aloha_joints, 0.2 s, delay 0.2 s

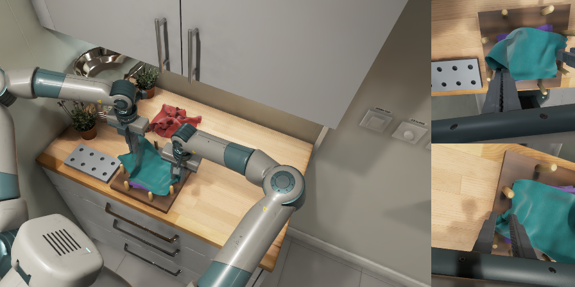R joints 110 18 -105 104 -72 69 -104, 550 18 70, 1 14 -99, -10 99 14, 25. L joints 127 37 -114 110 -62 81 69, 537 184 161, -1 1 -100, 8 -100 -1, 2. Torso joints 651. Base. Camera 17 -306 1092, 57 20 -79, 41 -91 6
[2.215, 0.640, -1.990, 1.922, -1.088, 1.418, 1.208, 0.02, 1.928, 0.313, -1.840, 1.818, -1.260, 1.204, -1.816, 0.20, 0.651, 0.000, 0.000, 0.000]

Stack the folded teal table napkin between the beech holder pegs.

[2.215, 0.639, -1.990, 1.922, -1.088, 1.418, 1.208, 0.03, 1.976, 0.451, -1.798, 1.889, -1.217, 1.240, -1.864, 0.20, 0.651, 0.000, 0.000, 0.000]
